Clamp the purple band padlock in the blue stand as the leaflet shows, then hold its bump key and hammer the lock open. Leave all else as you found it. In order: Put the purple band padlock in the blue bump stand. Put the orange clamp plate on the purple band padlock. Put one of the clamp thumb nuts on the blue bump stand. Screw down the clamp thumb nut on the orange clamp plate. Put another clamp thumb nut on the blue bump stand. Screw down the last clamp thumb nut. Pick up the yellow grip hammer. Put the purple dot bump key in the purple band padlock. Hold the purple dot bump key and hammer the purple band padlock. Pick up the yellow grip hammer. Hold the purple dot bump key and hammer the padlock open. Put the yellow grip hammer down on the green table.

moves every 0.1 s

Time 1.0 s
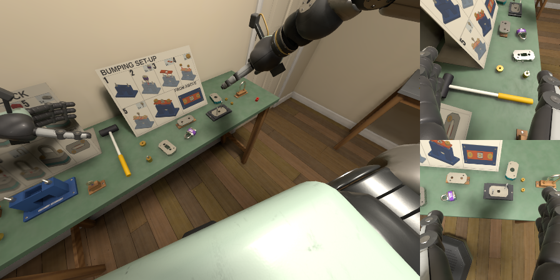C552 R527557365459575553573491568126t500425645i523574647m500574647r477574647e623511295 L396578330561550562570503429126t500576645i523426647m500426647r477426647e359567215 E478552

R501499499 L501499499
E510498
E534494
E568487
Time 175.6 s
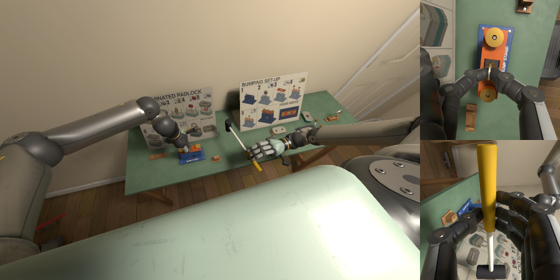C558 R548645319406515469486401496012t500483645i523514646m500513646r477512647e632561295 L473656337524596514527508404000t500507644i523415643m500494646r477421645e394575289 E484558

hold
L499500500
L500501499
L500501497
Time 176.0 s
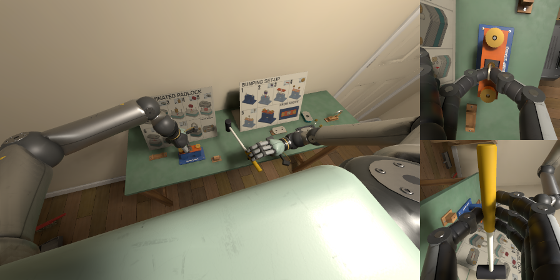C558 R548645319406515469486401496012t500483645i523514646m500513646r477512647e632561295 L473656337524596514527508404000t500507644i523415643m500494646r477421645e395576289 E484558

hold
L499501499
hold
hold
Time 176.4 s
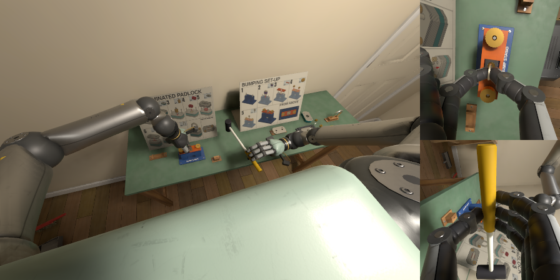C558 R548645319406515469486401496012t500483645i523514646m500513646r477512647e632561295 L473656337524596514527508404000t500507644i523415643m500494646r477421645e395576289 E484558

hold
L499499498
Ri500489495 L499497498
L500495499
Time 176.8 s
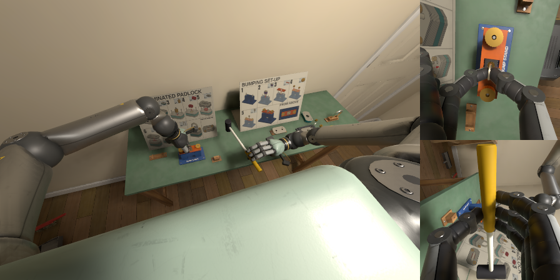C558 R548645319406515469486401496011t500483645i523514646m500513646r477512647e632561295 L473655337524596514527508404000t500507644i523415643m500494646r477421645e394575289 E484558

L500494499
hold
L499498498
Rt500522490i500490497r500493498
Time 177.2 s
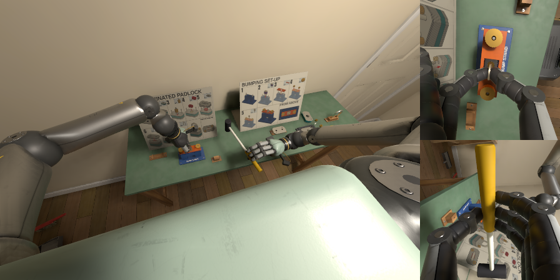C558 R548645319406515469486401496011t500483645i523513645m500512646r477512647e632561295 L473654337524596514527508404000t500507644i523415642m500494646r477421645e394575289 E484558

hold
hold
L500500499
L500501499501500501500
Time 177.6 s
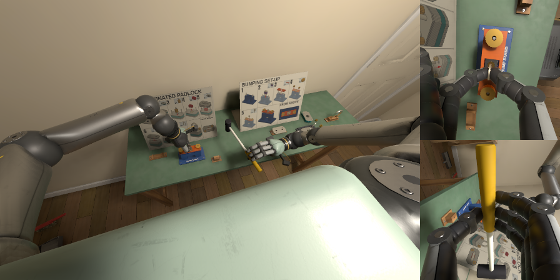C558 R548645319406515469486401496011t500483645i523514646m500512646r477512647e632561295 L473654337523596514527508404000t500507644i523415642m500494646r477421645e394575289 E484558

L500502500
L501502500
L501501498
hold
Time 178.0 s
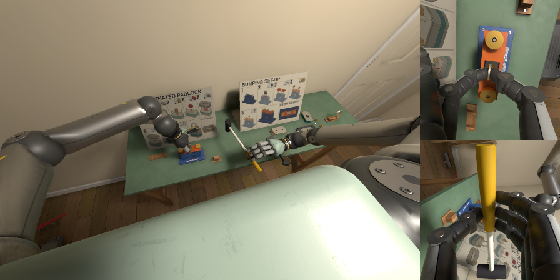C558 R548645319406515469486401496011t500483645i523514646m500512646r477512647e632561295 L474655337523596515527509404000t500507644i523415642m500494646r477421645e395575289 E484558

hold
L498500500
L498500499
L499500497
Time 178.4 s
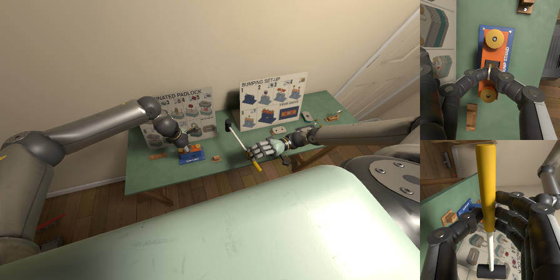C558 R548645319406515469486401496011t500483645i523514646m500512646r477512647e632561295 L474655337523596515527509404000t500507644i523415642m500494646r477421645e395575289 E484558

L500499498
L500499500
L500500499
L499500497
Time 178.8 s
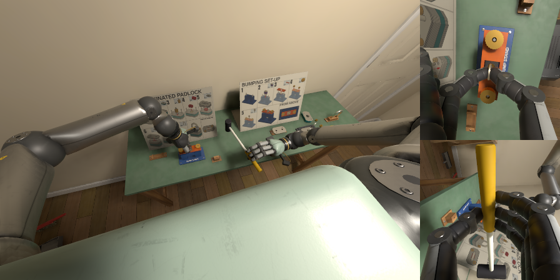C558 R548645319406515469486401496011t500483645i523514646m500512646r477512647e632561295 L474656337523596515527508404000t500507644i523415642m500494646r477421645e395576289 E484558

L499500498
L499500500
hold
L500500498
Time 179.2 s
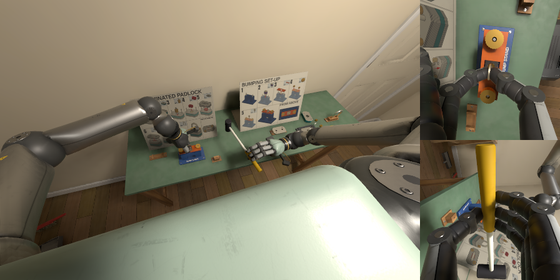C558 R548645319406515469486401496011t500483645i523514646m500512646r477512647e632561295 L474656338523596515527509404000t500507644i523415642m500494646r477421645e395576289 E484558

L500501498
hold
L499501499
hold
